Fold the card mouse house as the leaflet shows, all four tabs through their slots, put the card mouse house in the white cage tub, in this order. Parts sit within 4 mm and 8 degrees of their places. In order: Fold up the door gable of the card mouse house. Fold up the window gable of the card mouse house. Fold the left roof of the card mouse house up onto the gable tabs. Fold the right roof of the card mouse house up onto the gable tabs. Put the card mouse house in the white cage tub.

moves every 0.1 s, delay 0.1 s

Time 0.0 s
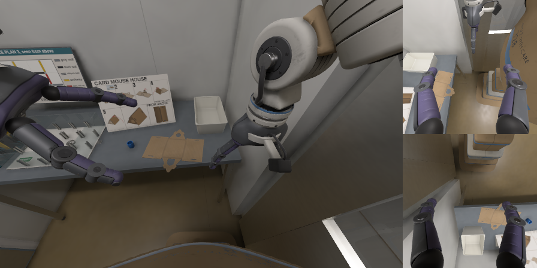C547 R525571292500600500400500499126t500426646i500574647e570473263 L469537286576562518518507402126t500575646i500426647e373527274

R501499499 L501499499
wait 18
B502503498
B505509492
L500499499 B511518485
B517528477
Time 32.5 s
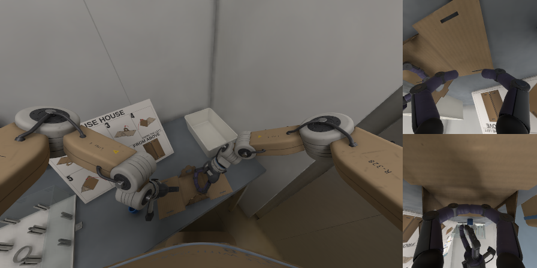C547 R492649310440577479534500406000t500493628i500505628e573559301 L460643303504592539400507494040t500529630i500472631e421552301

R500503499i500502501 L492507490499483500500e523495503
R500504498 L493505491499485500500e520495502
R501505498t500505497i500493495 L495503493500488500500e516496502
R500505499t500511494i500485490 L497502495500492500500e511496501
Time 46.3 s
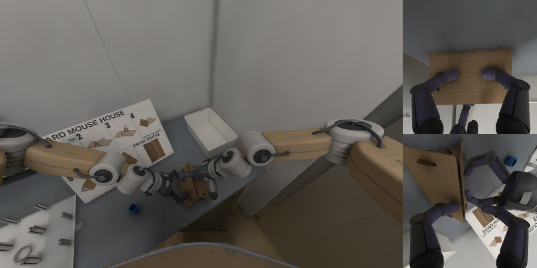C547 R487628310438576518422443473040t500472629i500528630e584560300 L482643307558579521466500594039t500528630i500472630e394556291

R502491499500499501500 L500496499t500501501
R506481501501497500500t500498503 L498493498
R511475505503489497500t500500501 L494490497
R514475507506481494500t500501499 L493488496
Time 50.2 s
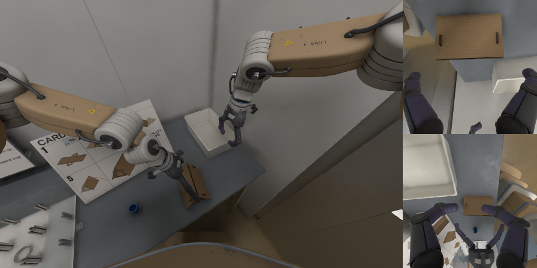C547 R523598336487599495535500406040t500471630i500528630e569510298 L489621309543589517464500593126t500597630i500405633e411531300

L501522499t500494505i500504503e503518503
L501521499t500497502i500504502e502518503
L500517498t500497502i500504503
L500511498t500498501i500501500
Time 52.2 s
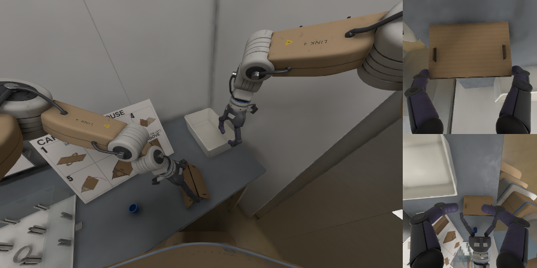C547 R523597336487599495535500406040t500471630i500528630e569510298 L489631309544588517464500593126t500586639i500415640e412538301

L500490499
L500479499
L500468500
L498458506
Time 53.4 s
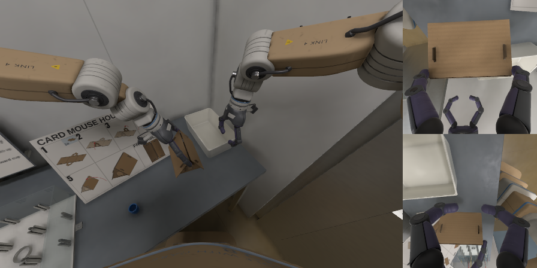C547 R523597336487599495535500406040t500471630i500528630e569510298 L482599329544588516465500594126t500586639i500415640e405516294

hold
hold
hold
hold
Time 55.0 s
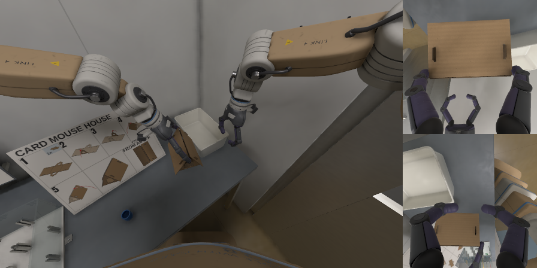C547 R523597335487599495535500406040t500471630i500528630e569510298 L481598330544588516465500594126t500586639i500415640e405516294

B500500427
B500500427
B500500435
B500500445
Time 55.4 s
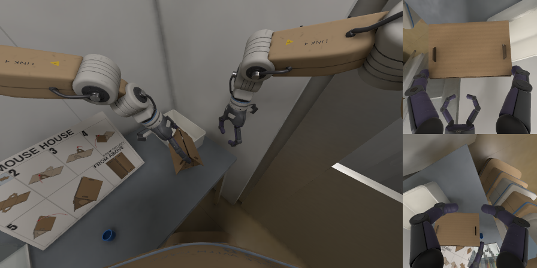C547 R523597335487599495535500406040t500471630i500528630e569510298 L481598330544589516465500594126t500586639i500415640e405516294

B500500458
B500500474
hold
hold
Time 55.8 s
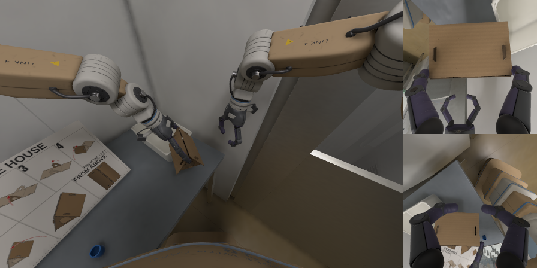C547 R523597335487599495535500406040t500471630i500528630e569510298 L481598330543589516465500593126t500586639i500415640e405516294

hold
hold
hold
L494498507500497500500
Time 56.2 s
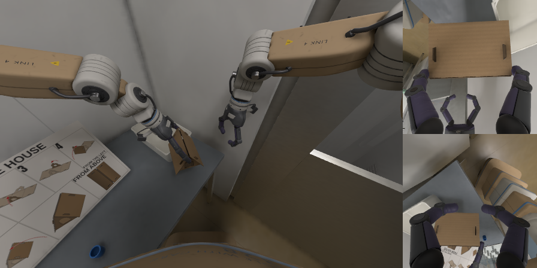C547 R523597335487599495535500406040t500471630i500528630e569510298 L481598330544588516465500594126t500586639i500415640e405516294

L485498517500493500500
L476499528500488500500
L470499534500485500500
L465499540500483500500
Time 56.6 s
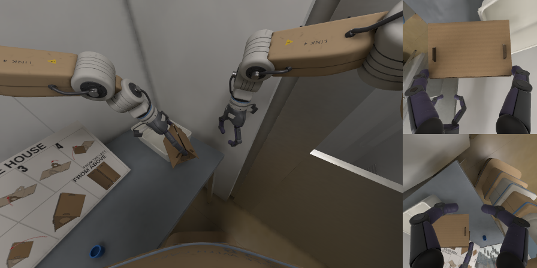C547 R523597336487599495535500406040t500471630i500528630e569510298 L472598341541588522451501587126t500586639i500415640e402517294

L464499542501483500500
L464499543501482500500
L466499541501483500500
L469501537501484501500
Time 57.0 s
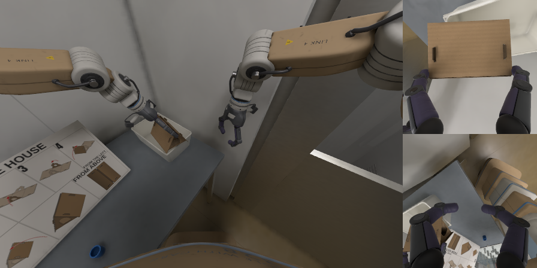C547 R523597335487599495535500406040t500471630i500528630e569510298 L457598359535588532431501573126t500586639i500415640e401520294

L473503532501486501500e512506507
L480504524501489501500
L487503516501493500500
L493501507501496500500
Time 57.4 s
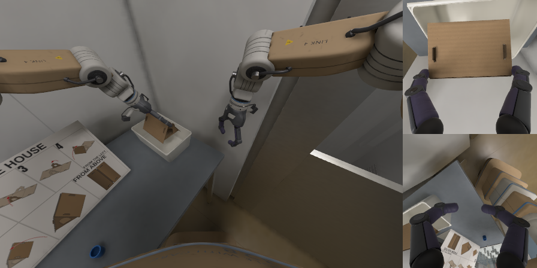C547 R523598335487599495535500406040t500471630i500528630e569510298 L448600370529588537421501561126t500586639i500415640e403522296

L498499502
hold
hold
hold
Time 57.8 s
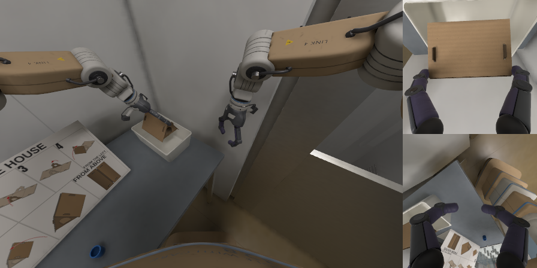C547 R523597335487599495535500406040t500471630i500528630e569510298 L447600371528588538420500560126t500586639i500415640e404523296

hold
L502498498
hold
hold
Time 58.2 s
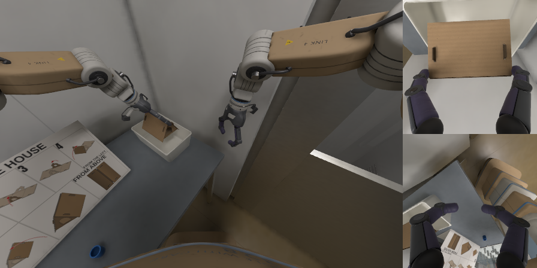C547 R523597335487599495535500406040t500471630i500528630e569510298 L447600371528588538420500560126t500586639i500415640e404523296

hold
L501509498
L501522498
L499535499
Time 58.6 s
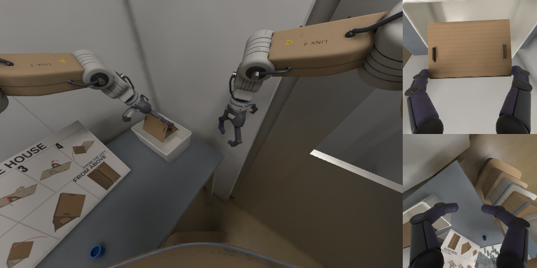C547 R523597335487599495535500406040t500471630i500528630e569510298 L447605371528588538420500560126t500586639i500415640e404525297

L498540501500500500500
L497542501
L497538500
L498531499
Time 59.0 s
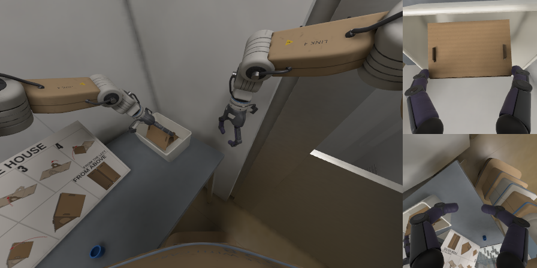C547 R523598335487599495535500406040t500471630i500528630e569510298 L446620372528588537420501560126t500586639i500415640e405534298

L499523499
L500514499
L500507499
L501503498
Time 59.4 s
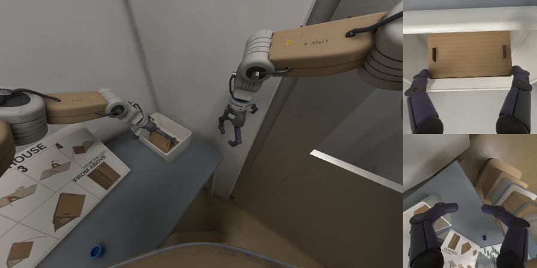C547 R523597335487599495535500406040t500471630i500528630e569510298 L446629372528588537420500560126t500586639i500415640e407541299

L501502498
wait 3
Lt500499501i500502501
Lt500501500i500500501
Lt500502498i500498498
Lt500504497i500496497
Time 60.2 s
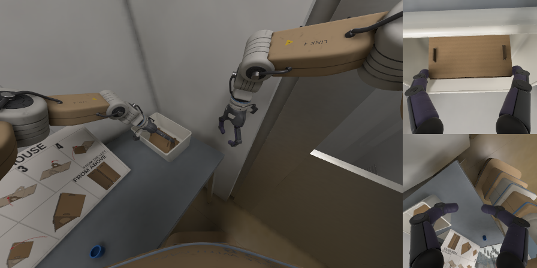C547 R523598335487599495535500406040t500471630i500528630e569510298 L446630372528588537420500560126t500587639i500414639e407542299

Lt500504496i500495496
Lt500504497i500496497
hold
Li500499499
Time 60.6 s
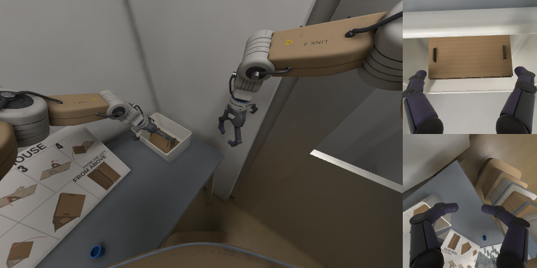C547 R523597335487599495535500406040t500471630i500528630e569510298 L446630372528588537420500560126t500592635i500409636e407542299

L500493499t500510492i500488493
L500484499
L501472498
L501461498e499474499
L503452499t500501499
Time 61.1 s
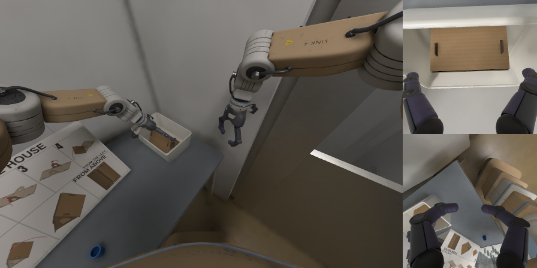C547 R523597335487599495535500406040t500471630i500528630e569510298 L446625372528588538420500560126t500601627i500398629e406539298

L506450499
L509451499
L512458499
L512467499
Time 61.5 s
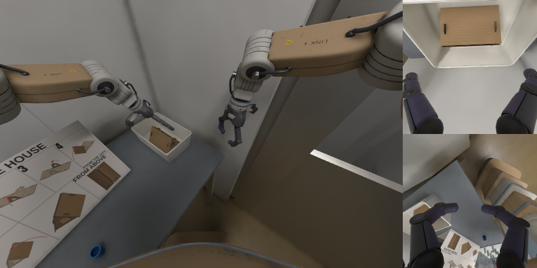C547 R523597335487599495535500406040t500471630i500528630e569510298 L448604373528588538420500560126t500602627i500397629e406524297

L510476499
L506484499
hold
hold
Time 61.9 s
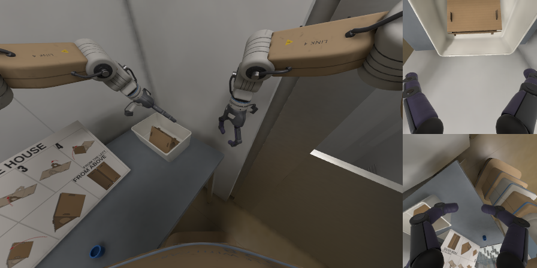C547 R523597335487599495535500406040t500471630i500528630e569510298 L451595373528588537420500560126t500602627i500397629e408520297

L501499498
hold
hold
hold
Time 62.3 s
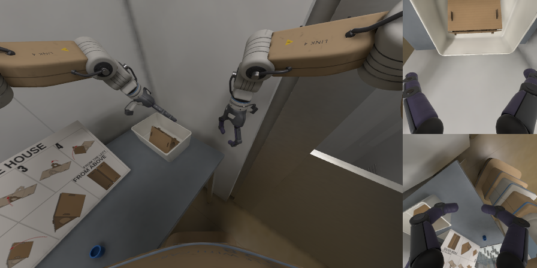C547 R523597335487599495535500406040t500471630i500528630e569510298 L452595373528588537420500560126t500602627i500397629e408520297

hold
hold
hold
hold
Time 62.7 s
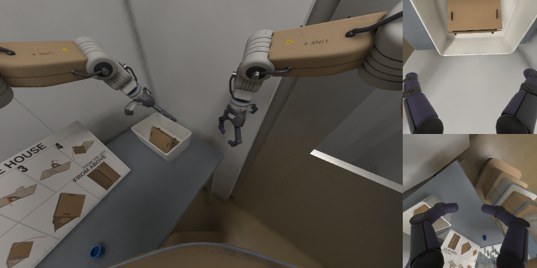C547 R523597335487599495535500406040t500471630i500528630e569510298 L452595373528588537420500560126t500602627i500397629e408520297

done
